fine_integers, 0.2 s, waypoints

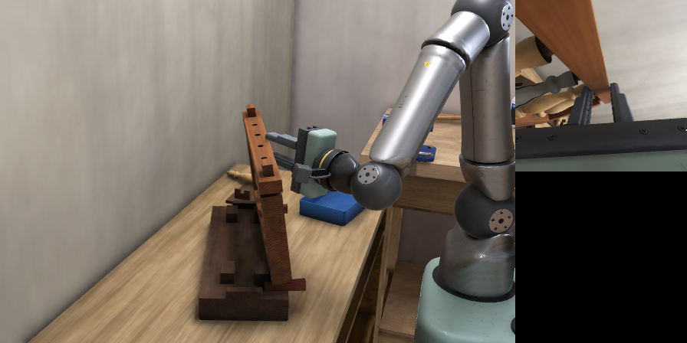R 424 198 242, 89 -46 4, -7 -6 100, 23. Base. Camera 134 1178 568, 29 -89 -34, -95 -31 2
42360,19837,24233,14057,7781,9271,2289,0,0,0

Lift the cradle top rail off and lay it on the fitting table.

43247,20341,24433,14085,7657,9291,0,3,-43,2
